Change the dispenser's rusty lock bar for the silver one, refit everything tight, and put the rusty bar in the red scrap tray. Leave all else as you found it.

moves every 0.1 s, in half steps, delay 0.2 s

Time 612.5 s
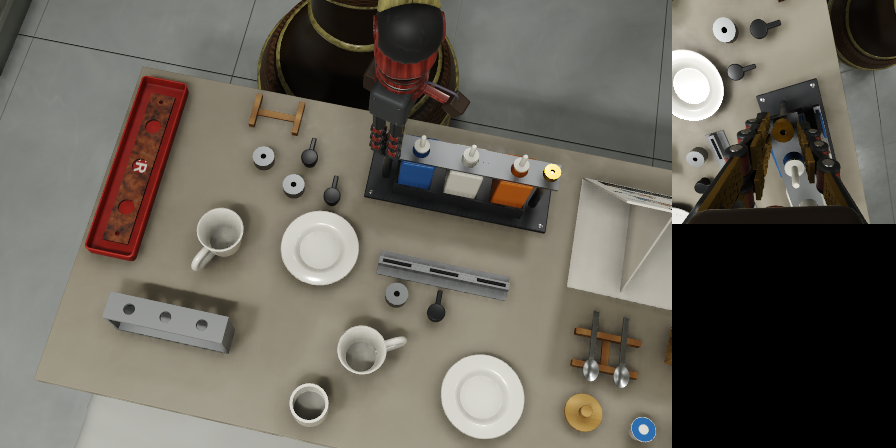C570 R528771386500600500545500589030e523626460

R499466504500496500500
R495462503500490500500
R483470505500482500500
R468486508500474500503
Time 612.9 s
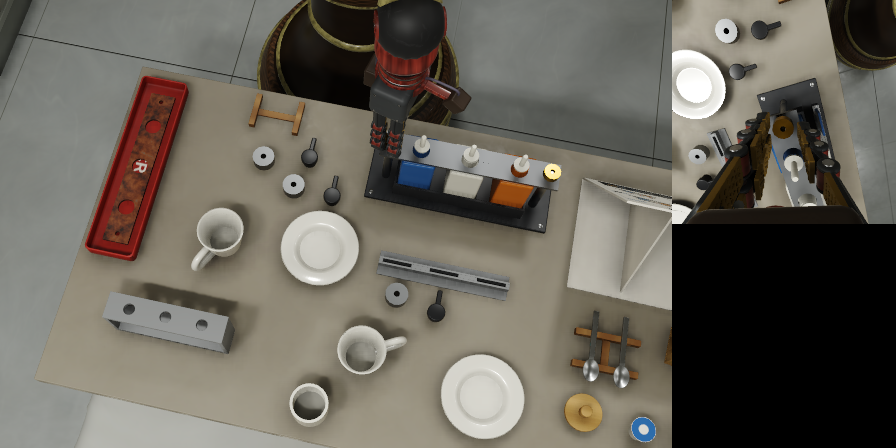C570 R528768386500600500544500590030e523625462

R445494511500462500500
R426496514500450500506
R403496517500436500500
R388498518500424502509
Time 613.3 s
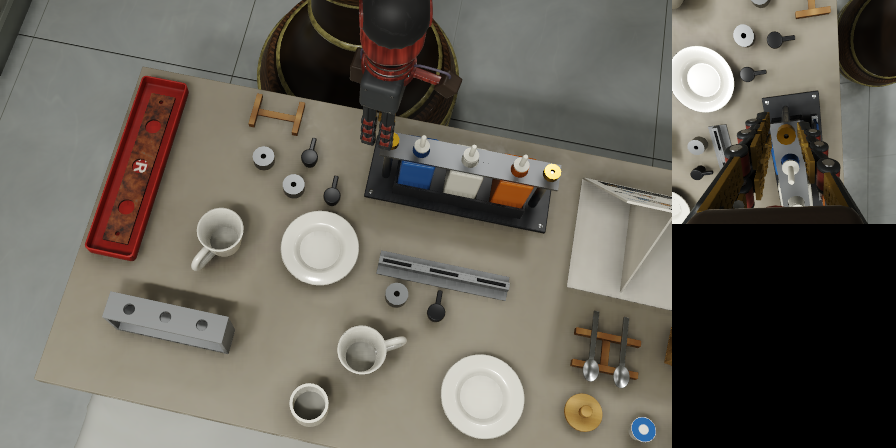C570 R522764387500600500526500596030e520622464

R378496520500416502500
R378498520500414502504
R390506519500418502500
R407518516500422502500
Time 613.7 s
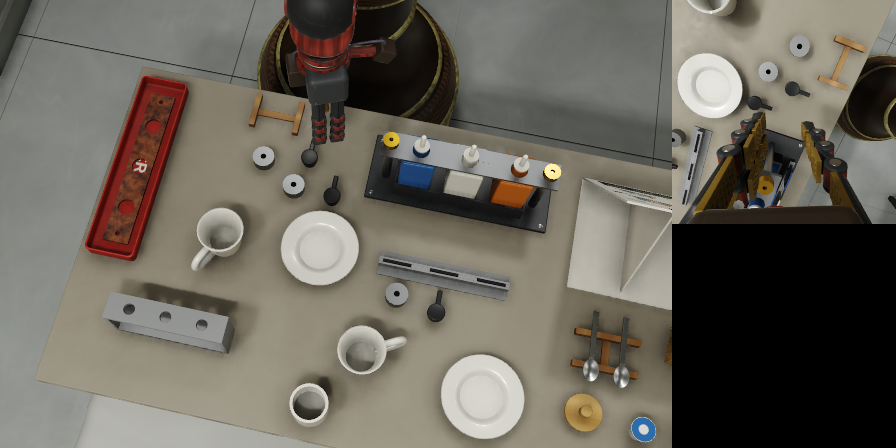C570 R500764390501600500475500597039e510622466

R433540511500424502500
R456560507500424502505
R478578506499428504500
R493582503499436504500
